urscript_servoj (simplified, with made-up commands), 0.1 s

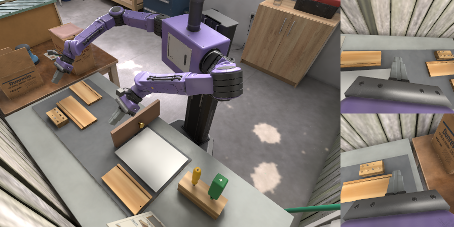R joints 92 61 75 84 -92 -35 -154, 700 -348 900, 73 18 -66, 24 -97 0, 0. L joints 130 42 48 125 30 71 81, 559 157 977, 78 3 -63, 4 -100 0, 0. Torso joints 697. Base. Camera 677 723 1624, -39 -55 -74, -83 55 4
right: servoj([1.6062, 1.0604, 1.3147, 1.4632, -1.6017, -0.6050, -2.6810])
right: rq_move(255)
left: servoj([2.2613, 0.7336, 0.8431, 2.1881, 0.5194, 1.2345, 1.4052])
left: rq_move(255)
set_torso([0.697])
set_base([0.000, 0.000, 0.0000])

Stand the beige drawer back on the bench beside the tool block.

right: servoj([1.5094, 1.0224, 1.3060, 1.4139, -1.6951, -0.4925, -2.6691])
right: rq_move(254)
left: servoj([2.1165, 0.5062, 0.8991, 2.0420, 0.4866, 1.3089, 1.5376])
left: rq_move(254)
set_torso([0.699])
set_base([0.000, 0.000, -0.0003])
